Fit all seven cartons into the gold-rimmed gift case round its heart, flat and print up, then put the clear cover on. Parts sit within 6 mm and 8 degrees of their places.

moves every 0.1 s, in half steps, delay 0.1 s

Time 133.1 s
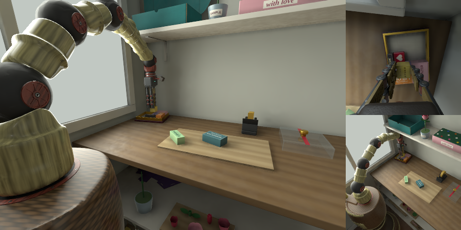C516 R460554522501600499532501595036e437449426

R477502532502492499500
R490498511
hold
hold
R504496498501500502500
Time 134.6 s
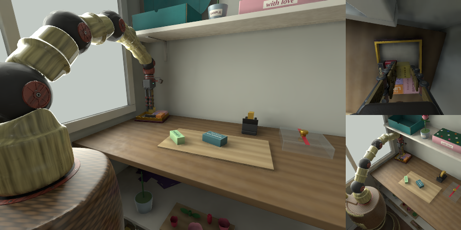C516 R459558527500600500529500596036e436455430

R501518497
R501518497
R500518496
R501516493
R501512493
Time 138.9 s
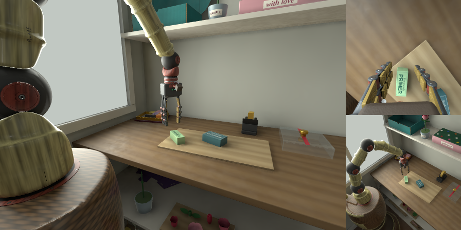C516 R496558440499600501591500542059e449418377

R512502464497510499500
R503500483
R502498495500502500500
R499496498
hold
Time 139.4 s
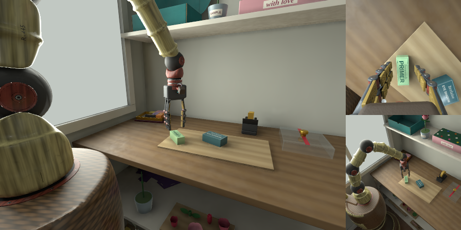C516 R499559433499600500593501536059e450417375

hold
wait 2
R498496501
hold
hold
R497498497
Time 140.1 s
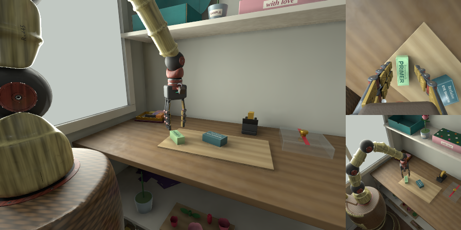C516 R499559433499600500593501536059e450417375

hold
hold
R497510497
R494524496501500497500
R494534496
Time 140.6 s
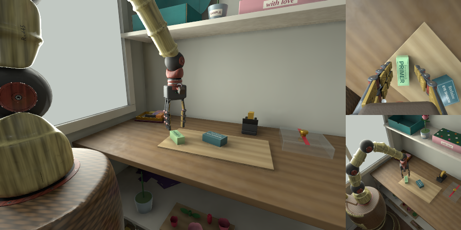C516 R499560433499600500593501536059e451418376

R497530497500500500474e514512520
R498522496500500500500
R499512498
R497504499
hold
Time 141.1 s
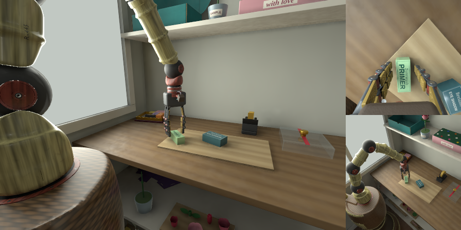C516 R498567433500600500594500535059e453420379

hold
hold
hold
hold
hold
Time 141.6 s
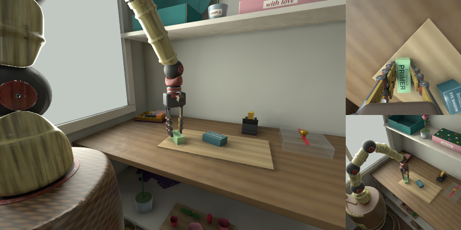C516 R498567433500600500593500536036e453420379

R497468499
R494440507
R482422537502492499500
R466432564500484500500
R457452593500478500500
R451472604498474501500
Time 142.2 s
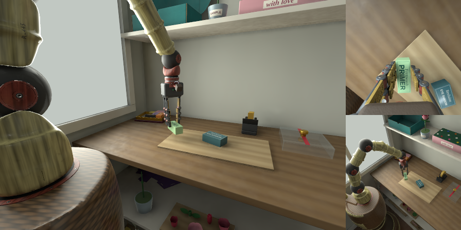C516 R494554442501600500591499542036e446416379

R450486607500472500500
R449488605500474500500
R448488603503474501500
R449490605503474501500
R449492605503472501500
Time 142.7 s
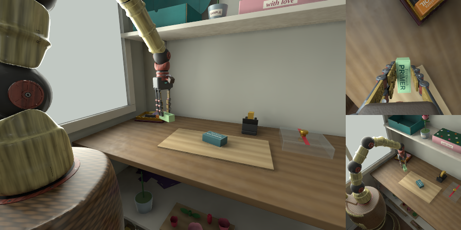C516 R482551469500600499579500561036e443422393

R450494607502472499500
R450496607502474499500
R450498607502474499500
R449502605503474501500
R449504605503472501500
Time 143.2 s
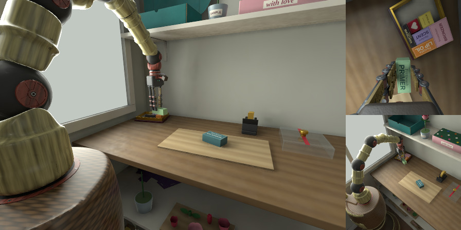C516 R470550496501600499562500578036e439433410

R451508604503472501500
R452508606502474499500
R452508606502474499500
R451508604502474499500
R457508593503476501500
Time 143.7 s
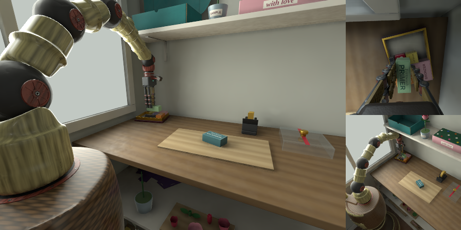C516 R458553523501600499543500590036e435451428

R463506578503480501500
R475502556503486501500
R483500534503490501500
R493500514
R498498501502498499500
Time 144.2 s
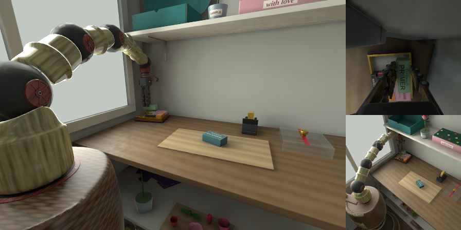C516 R451555539500600500529500596036e433466437

hold
hold
R501496497
R503498497
R503502497
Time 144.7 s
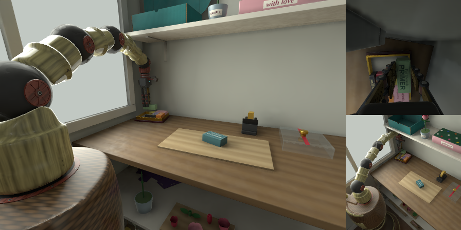C516 R451555540501600500529500596036e432466437

R504506494501500502500
R502514495
R502516495
R501518493
R502516490
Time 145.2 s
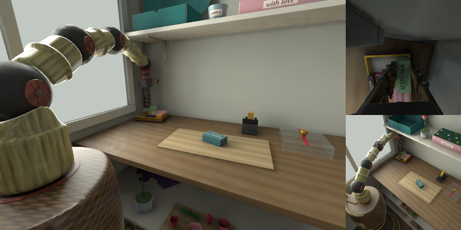C516 R451559539500600500529500596036e433467437

R501516493
R500518496
R499520498
R499516498
R500510500
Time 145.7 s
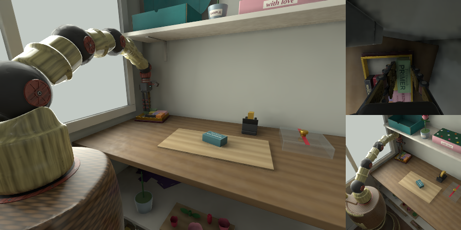C516 R451564539500600500529500596036e433469437

R501504497
hold
R500498496
hold
hold
hold
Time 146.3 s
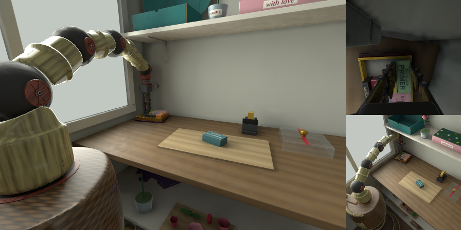C516 R451566539500600500529500596036e433469438

hold
R502496495
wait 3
R501496497500500500507
hold
hold
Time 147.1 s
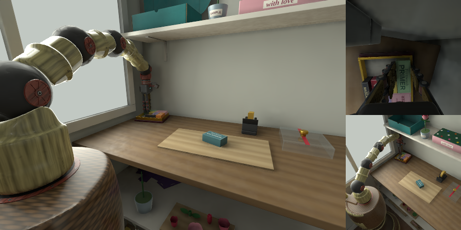C516 R452566539500600500529500596036e433469438

hold
hold
hold
hold
hold
R500472496
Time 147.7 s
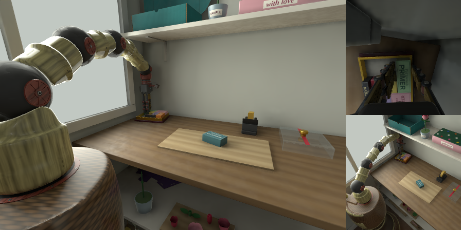C516 R452566539500600500529500596043e433469438

R505448491500502500535
R524436467500504500500
R548448436500508500500
R566464415500510500500
R570474408500512500500
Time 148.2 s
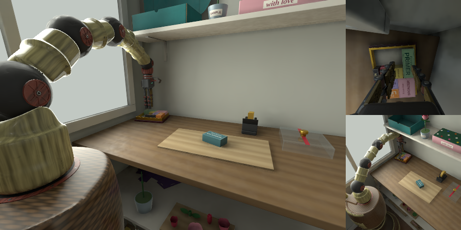C516 R459555529500600501534499594046e437454429

R571486406498512501500
R572488408498512501500
R572488408497512499500
R572488408499512498500
R571490406499512498500
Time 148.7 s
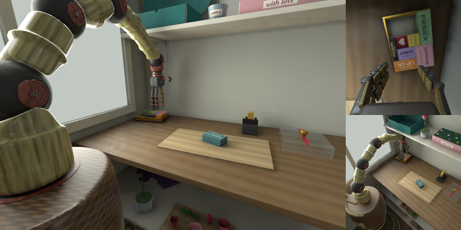C516 R477553506500600501543499590078e444439415

R571490406498512501500
R571492406498512501500
R571492410497512499500
R570496408497512499500
R570498408499512498500
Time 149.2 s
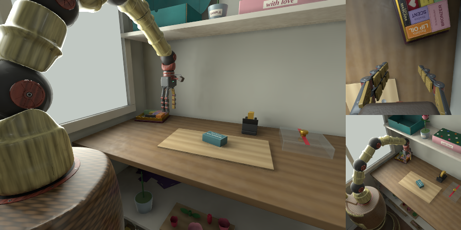C516 R495552483500600500552500585078e451430402

R571502406499512498500
R569504407497512499500
R570506408498512501500
R570508408500512500500
R569508407499512498500
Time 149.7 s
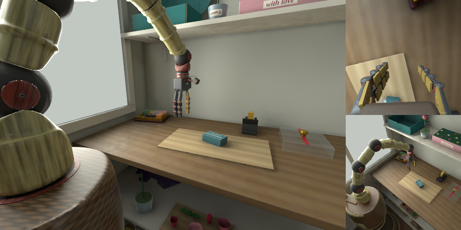C516 R513554460499600501561500579078e459426390

R569506407499512498500
R568506407497512499500
R570508408497512499500
R570508408499512498500
R568508409499512498500
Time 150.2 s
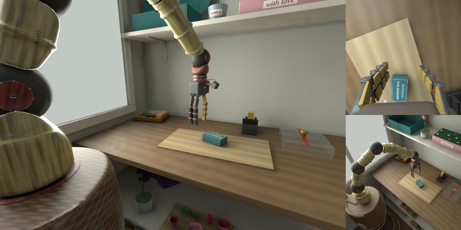C516 R531556437500600500569500572078e467426380

R561506417499510498500
R552506430497508499500
R537504450499506498500
R523502468499504498500
R508498483
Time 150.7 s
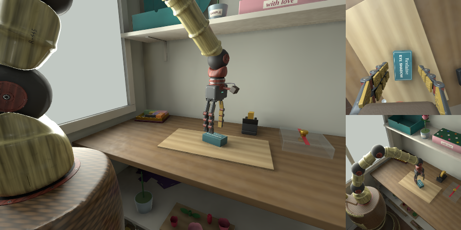C516 R543559421500600500574500568078e473426374

hold
R497496499
hold
hold
hold
hold
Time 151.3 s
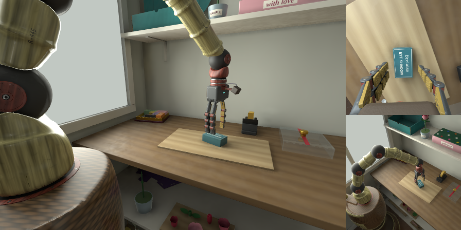C516 R543559421500600500574500568078e473426374

R496496500
hold
hold
R499496498
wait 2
R497516499
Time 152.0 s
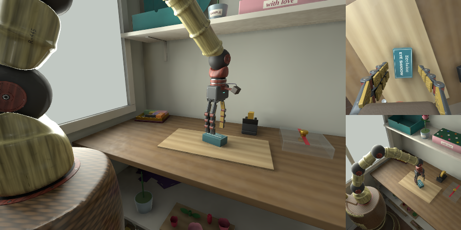C516 R543559421500600500574500568078e473426374

R497534499501502502474
R497540499
R500526500500500500500
R497510499
hold
